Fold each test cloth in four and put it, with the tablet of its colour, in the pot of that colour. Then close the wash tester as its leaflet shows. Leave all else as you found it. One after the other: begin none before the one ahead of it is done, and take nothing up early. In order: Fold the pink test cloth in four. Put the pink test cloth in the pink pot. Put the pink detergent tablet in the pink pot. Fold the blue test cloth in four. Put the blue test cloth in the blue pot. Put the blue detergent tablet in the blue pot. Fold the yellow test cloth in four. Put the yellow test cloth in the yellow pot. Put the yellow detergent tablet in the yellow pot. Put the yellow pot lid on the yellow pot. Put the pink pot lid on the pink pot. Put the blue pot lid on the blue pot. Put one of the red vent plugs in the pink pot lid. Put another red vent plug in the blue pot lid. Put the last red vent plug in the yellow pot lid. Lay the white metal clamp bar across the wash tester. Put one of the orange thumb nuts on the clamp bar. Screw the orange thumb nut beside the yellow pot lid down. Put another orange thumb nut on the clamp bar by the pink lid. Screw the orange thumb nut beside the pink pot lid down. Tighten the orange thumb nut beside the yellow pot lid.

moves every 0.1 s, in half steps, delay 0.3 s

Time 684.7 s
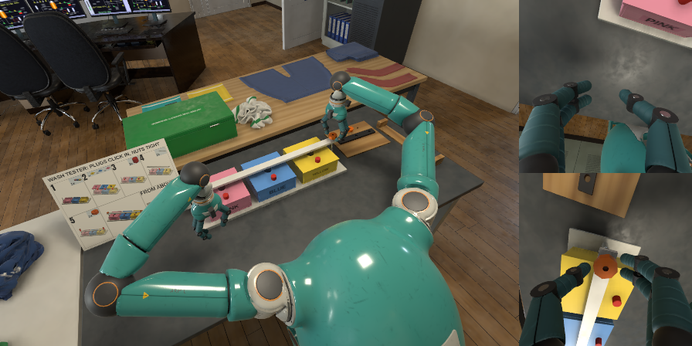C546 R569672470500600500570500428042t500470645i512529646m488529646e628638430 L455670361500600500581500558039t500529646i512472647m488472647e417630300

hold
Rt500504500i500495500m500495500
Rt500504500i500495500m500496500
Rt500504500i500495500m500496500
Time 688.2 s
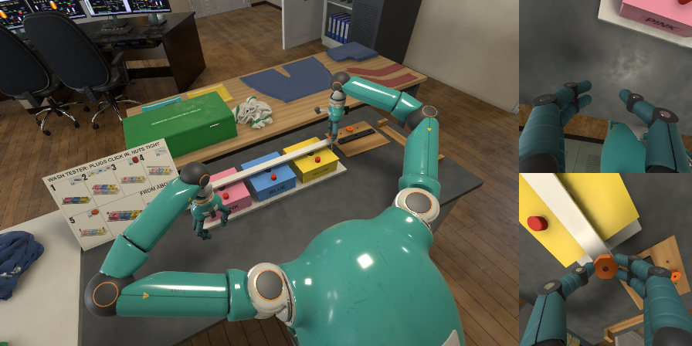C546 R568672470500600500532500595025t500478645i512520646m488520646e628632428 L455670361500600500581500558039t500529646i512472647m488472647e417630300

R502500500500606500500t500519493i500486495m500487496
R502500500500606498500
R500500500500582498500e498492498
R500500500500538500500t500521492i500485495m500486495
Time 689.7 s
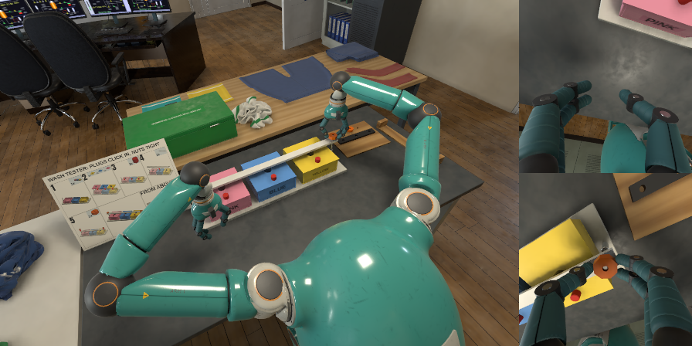C546 R569672470500600500600500499033t500473645i512523647m488524646e628630428 L455670361500600500581500558039t500529646i512472647m488472647e417630300

Ri500501500m500501500
R500500500500494500500
R500500500500458500500
R500500500500418500500
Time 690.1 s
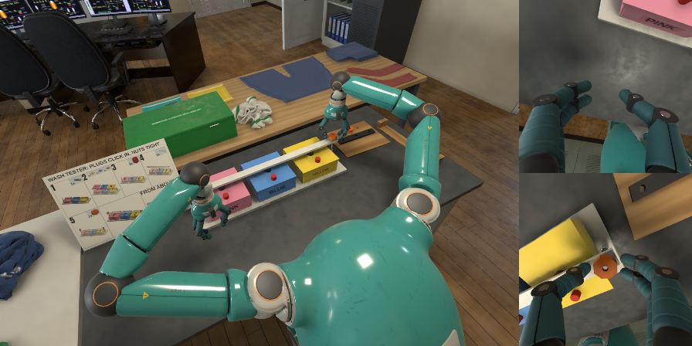C546 R569672470500600500600500499042t500470645i512529647m488529646e628630428 L455670361500600500581500558039t500529646i512472647m488472647e417630300

R500500500500400500500
R500500500500396502500e500498500
R500500500500396502500
R500498500500396500500
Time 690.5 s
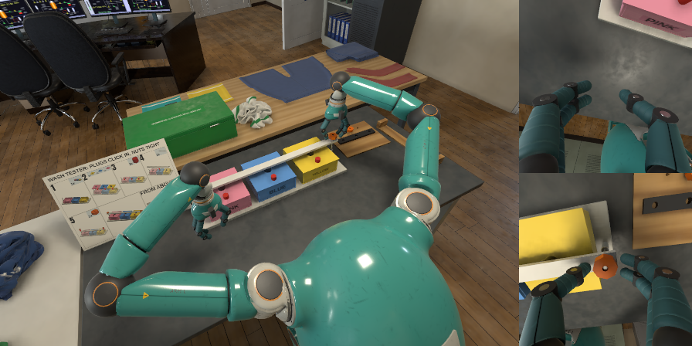C546 R569672470500600500588500548042t500470645i512529647m488529646e628631428 L455670361500600500581500558039t500529646i512472647m488472647e417630300

R500502500500396500500
R500500502500396502500
R502500500500396500500
R500500500500396500500e498502502
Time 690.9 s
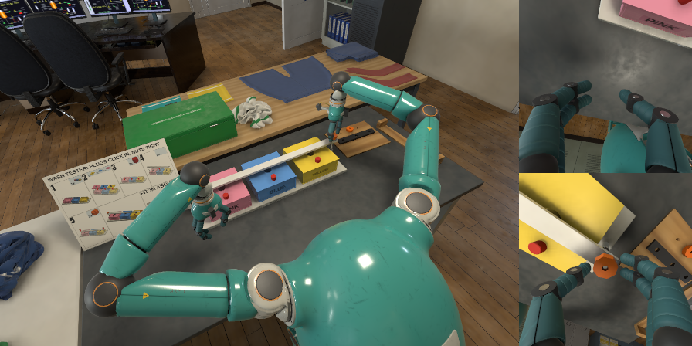C546 R568672470500600500528500596042t500470645i512529647m488529646e628632428 L455670361500600500581500558039t500529646i512472647m488472647e417630300

R498500500498396500500
R500500500500396500500
R500502500500396500500e500500500
R500500500500396500500
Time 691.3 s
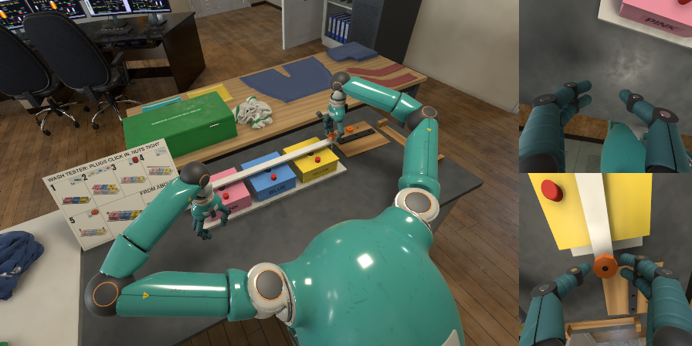C546 R569672470500600500452500588042t500470645i512529647m488529646e628633429 L455670361500600500581500558039t500529646i512472647m488472647e417630300

R500498500498396502500
R500500500498396500500
R500500500500396500500
R500500500500396500500e500500500
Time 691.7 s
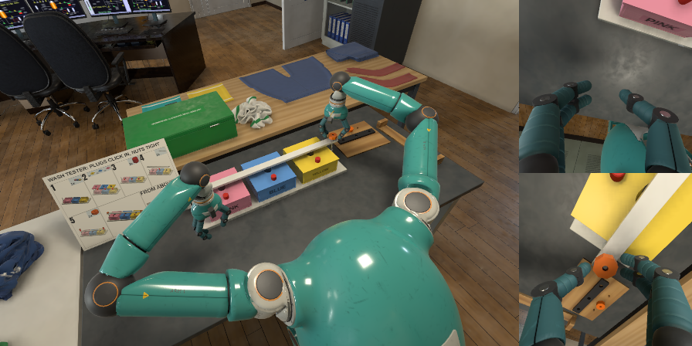C546 R569672470500600500404500528042t500470645i512529647m488529646e628634429 L455670361500600500581500558039t500529646i512472647m488472647e417630300

R500500500500396502500
R500500500500396502500
R500500500500396500500
R500500500500396500500
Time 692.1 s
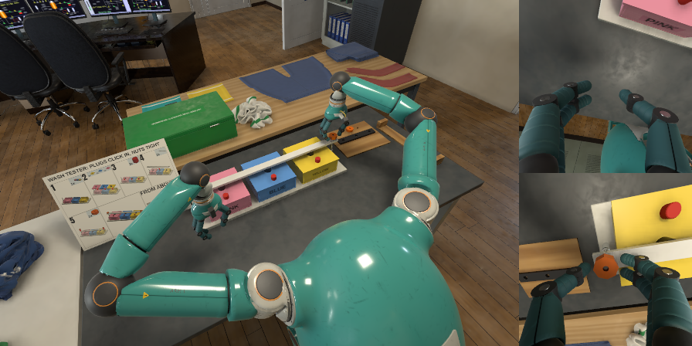C546 R569672470500600500412500452042t500470645i512529647m488529646e628635429 L455670361500600500581500558039t500529646i512472647m488472647e417630300

R500500500500396500500e498502502
R500500500500396500500
R500500500500396500500
R500502500500396500500e500502500
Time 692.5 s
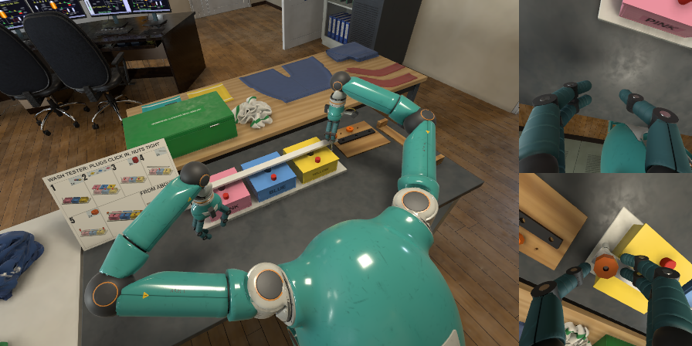C546 R569672470500600500472500404042t500470645i512529647m488529646e628637430 L455670361500600500581500558039t500529646i512472647m488472647e417630300

R500500500500396500500
R500498500500402500500
R500500500498440500500
R500500500498478500500
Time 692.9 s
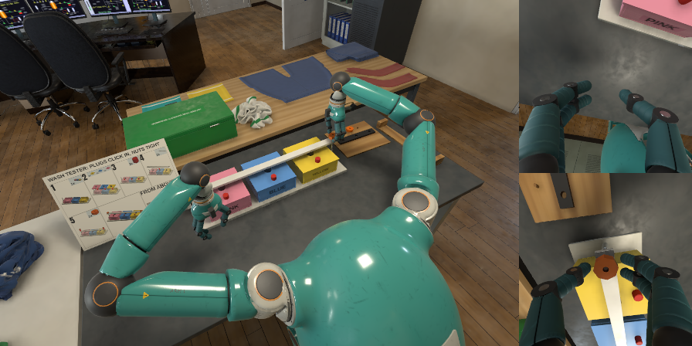C546 R569672470500600500548500412042t500470645i512529647m488529646e628637430 L455670361500600500581500558039t500529646i512472647m488472647e417630300

hold
Rt500504500i500496500m500496500
Rt500505500i500495500m500495500
Ri500495500
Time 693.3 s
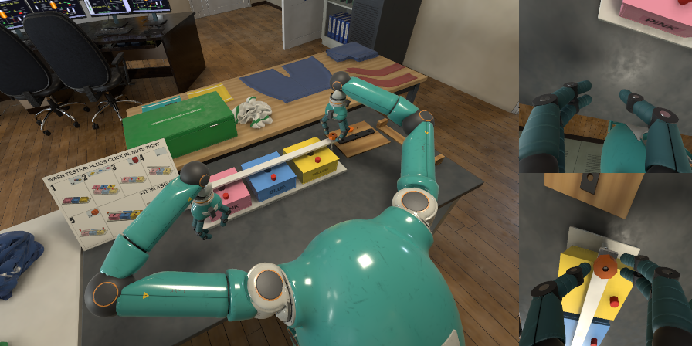C546 R569672470500600500570499429042t500470645i512529647m488529646e627638430 L455670361500600500581500558039t500529646i512472647m488472647e417630300

Rt500505500i500495500m500495500
Rt500505500i500495500m500496500
Rt500499500i500495500m500495500
Rt500499500i500495500m500501500
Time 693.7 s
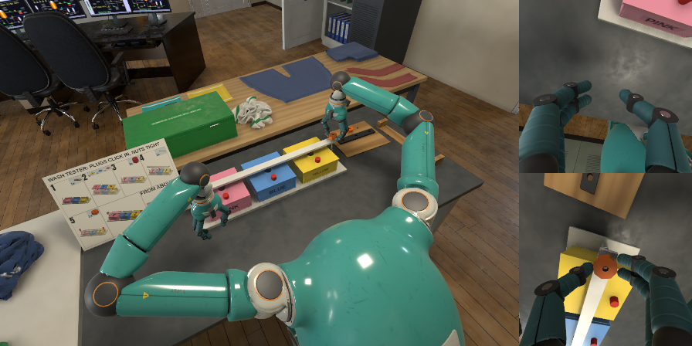C546 R569672470500600500570499429032t500475645i512524647m488524646e627638430 L455670361500600500581500558039t500529646i512472647m488472647e417630300

Rt500506498i500497499m500497499
Rt500515495i500492497m500491497
Rt500518494i500490496m500489496
R500500500500508500500m500489497
R500500500502544500500i500490497
R500500500502582500500m500489497e504492496
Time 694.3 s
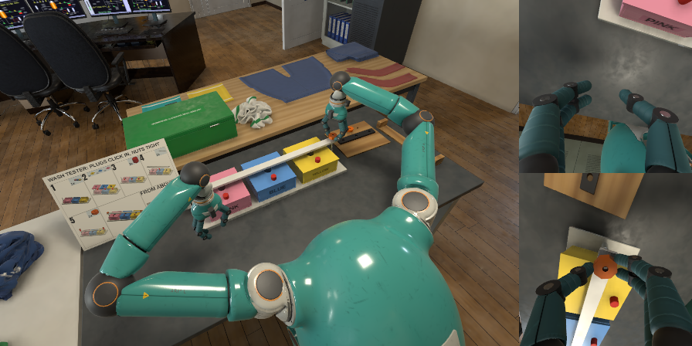C546 R569672470500600500570500429027t500477645i512520646m488521646e627638430 L455670362500600500581500558039t500529646i512472647m488472647e417630300

R500500498500600500500t500516494i500489496m500488496
R500500500500604500500i500488496
R500500500500604500500t500517494m500488496
R500500500500604498500t500518494i500487496m500487496e498488498
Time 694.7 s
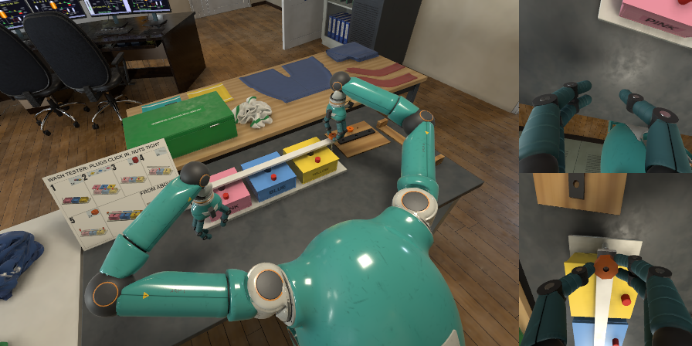C546 R569672470500600500535500406026t500478645i512520646m488521646e628637430 L455670361500600500581500558039t500529646i512472647m488472647e417630300

R500500500500604498500t500518493i500487495m500486496
R500500500502604500500t500519493i500486495
R498500500502604500500
R498500500500604500500m500485495
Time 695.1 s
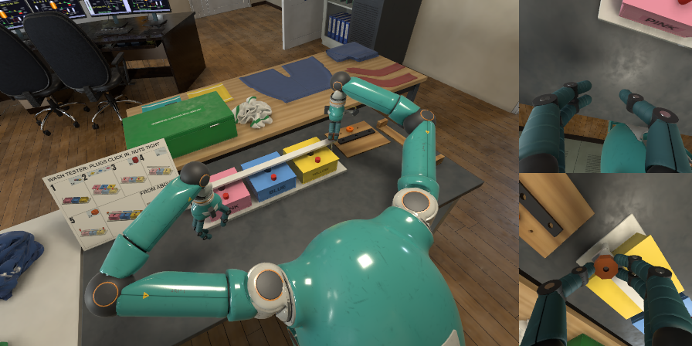C546 R569672470500600500459500409026t500478645i512520646m488521646e628636430 L455670361500600500581500558039t500529646i512472647m488472647e417630300

R498500500500606500500t500520492i500485495e500492498
R500500502500606500500
R500500502500604498500m500485495
R500500502500604498500
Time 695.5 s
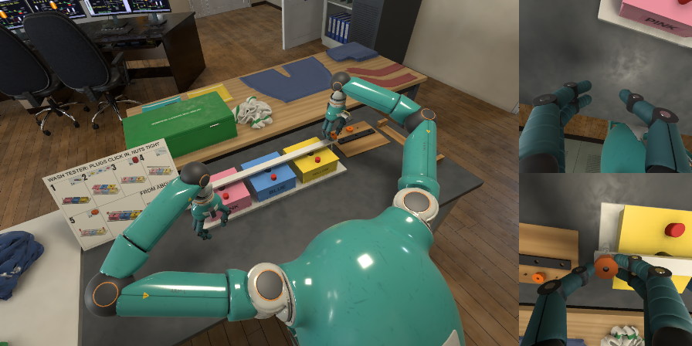C546 R569672470500600500406500465025t500478645i512520646m488521646e628635429 L455670361500600500581500558039t500529646i512472647m488472647e417630300

R500500502502604498500e500494498
R500500502502604500500
R500500502500606500500e500488496
R500500502500606500500
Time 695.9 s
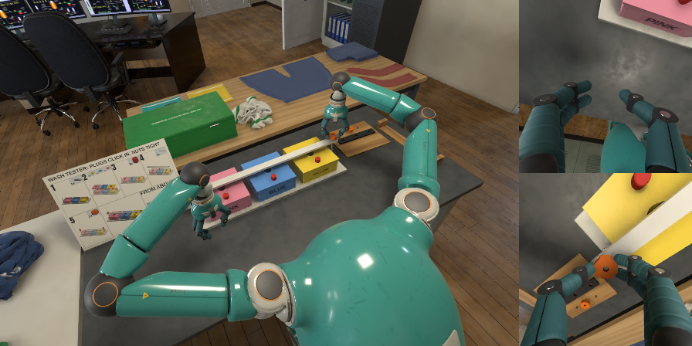C546 R569672470500600500409500541025t500478645i512520646m488521646e628634429 L455670361500600500581500558039t500529646i512472647m488472647e417630300

R500500502500604498500
R502500502500604498500
R502500502500604500500
R502500502500606500500e502492496
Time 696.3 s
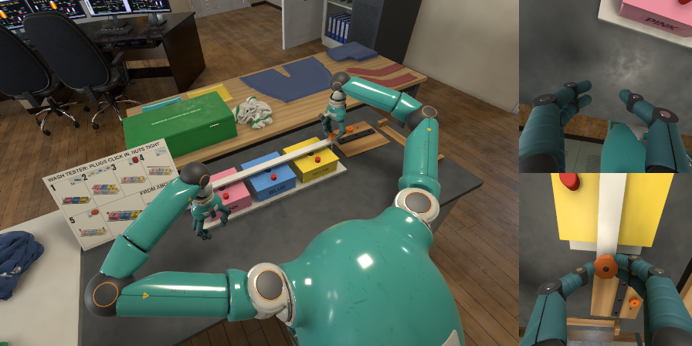C546 R568672470500600500465500594025t500478645i512520646m488521646e628633429 L455670361500600500581500558039t500529646i512472647m488472647e417630300

R502500502500606498500
R502500502500604498500
R502500502500604500500
R502500500502606500500e502490496
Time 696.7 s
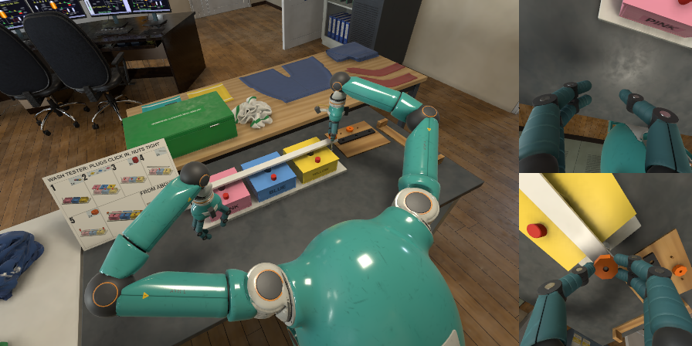C546 R568672470500600500542500591025t500478645i512520646m488521646e628632428 L455670361500600500581500558039t500529646i512472647m488472647e417630300

R502500500500604500500
R502500500500596500500
R502500500500560498500
R502500500500522498500
